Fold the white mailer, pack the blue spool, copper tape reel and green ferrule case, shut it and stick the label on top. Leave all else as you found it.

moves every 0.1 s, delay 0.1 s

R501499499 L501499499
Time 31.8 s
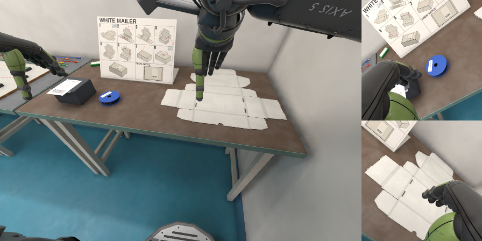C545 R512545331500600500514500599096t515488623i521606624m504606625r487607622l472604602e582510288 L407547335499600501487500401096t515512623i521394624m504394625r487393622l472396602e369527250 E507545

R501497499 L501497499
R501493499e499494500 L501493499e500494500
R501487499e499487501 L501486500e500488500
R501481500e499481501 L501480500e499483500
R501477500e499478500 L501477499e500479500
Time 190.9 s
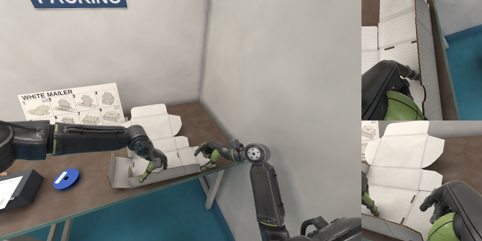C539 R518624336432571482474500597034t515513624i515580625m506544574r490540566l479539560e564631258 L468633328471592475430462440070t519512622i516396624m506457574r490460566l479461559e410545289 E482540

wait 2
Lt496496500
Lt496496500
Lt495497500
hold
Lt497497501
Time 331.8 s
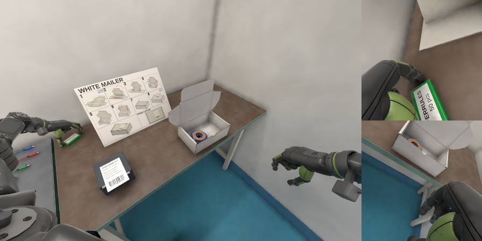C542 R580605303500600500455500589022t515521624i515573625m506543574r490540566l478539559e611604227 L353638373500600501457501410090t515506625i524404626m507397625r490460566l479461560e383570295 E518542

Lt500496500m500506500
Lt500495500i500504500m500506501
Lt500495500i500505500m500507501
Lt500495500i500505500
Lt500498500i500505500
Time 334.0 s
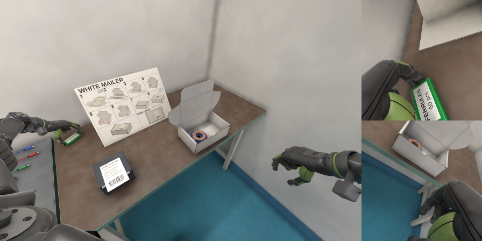C542 R580605303500600500455500589022t515521624i515573625m506543574r490540566l478539559e611604227 L353638373500600501457501410070t515496625i524411626m506411625r490460563l479461557e383570295 E518542

Lr500500497
Ll500500498
Lr500500497l500500498
hold
Lr499499497l500499498
hold
L500497498
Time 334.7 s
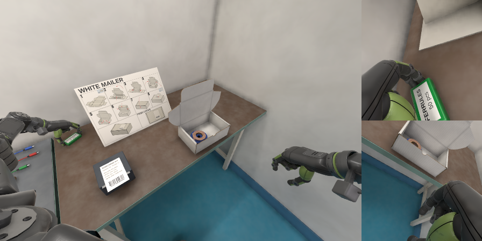C542 R580605303500600500455500589022t515521624i515573625m506543574r490540566l478539559e611604227 L353638373500600501457501410070t515496625i524411625m506411625r490459558l479460552e383570295 E518542

L500481498r500499499l500499499
L500463499
L501450499
L504447497t500482500i499509500m500509500r500499499l500499499
L512453489500502500500
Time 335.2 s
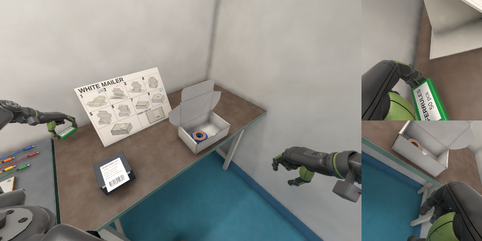C542 R581605303500600500455500589022t515521624i515573625m506543574r490540566l478539559e612604227 L353622372499600500457500410070t515496625i524412626m506411625r490459557l478459552e379563290 E518542

L522463480500504500500
L531478471500506500500
L537490466500507499500e488474459
L541497464500508499500e492478463
L541497465500508499500e495481466
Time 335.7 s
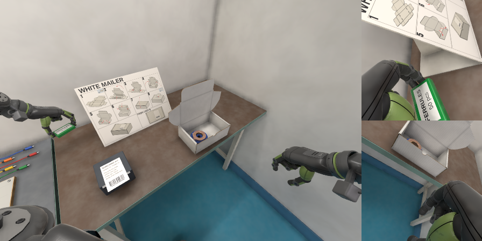C542 R581605303500600500455500589022t515521624i515573625m506543574r490540566l478539559e611604227 L367609359499600500449499414070t515496625i524412625m506411625r490458556l478458551e371548271 E518542

L541497465500508499500
L541497466500508499500
L544497471499508499500
L547497477499508499500
L550497486500508499500
